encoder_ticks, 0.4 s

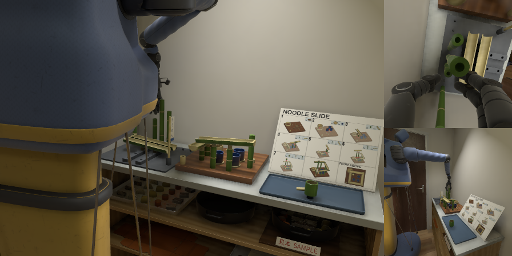R joints 98 0 -122 67 -67 20 -17, 876 78 1001, -5 -6 -100, -100 8 4, 30, tips 0 -27 177, 15 25 178, -15 25 178. Torso joints 869. Base. Camera -751 -499 1341, 94 22 -24, 23 -97 3
3161,2052,655,2815,1290,2279,1850,30,0,-27,177,15,25,178,-15,25,178,869,0,0,2048

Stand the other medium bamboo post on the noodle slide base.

3155,2052,654,2814,1295,2271,1851,30,0,-27,177,15,25,178,-15,24,177,869,0,0,2048
